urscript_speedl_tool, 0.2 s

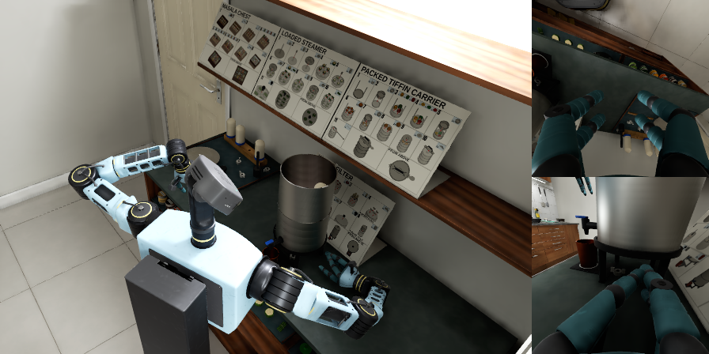R 284 1248 1052, -77 10 63, 62 -9 78, 0, tips 18 24 126, 19 35 141, -19 39 135, -19 -10 140. L -230 1036 1216, 15 96 25, -86 0 50, 43, tips 19 30 131, 19 -30 131, -19 -29 131, -19 29 131. Base. Camera 1317, 3 62 78, 100 -5 0

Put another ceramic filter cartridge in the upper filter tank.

speedl(in_tool([-0.002, 0.001, 0.014, 0.00, 0.00, 0.00]), a=5) # right
rq_move(255) # right
set_thumb([0.000, 0.000, 0.000]) # right
set_index([0.000, 0.000, 0.000]) # right
set_middle([0.000, -0.014, -0.004]) # right
set_ring([0.000, 0.000, 0.000]) # right
speedl(in_tool([0.000, 0.000, 0.000, 0.00, 0.00, 0.00]), a=5) # left
rq_move(156) # left
set_thumb([0.000, 0.000, 0.000]) # left
set_index([0.000, 0.000, 0.000]) # left
set_middle([0.000, 0.000, 0.000]) # left
set_ring([0.000, 0.000, 0.000]) # left
set_base([0.000, 0.000, 0.00])
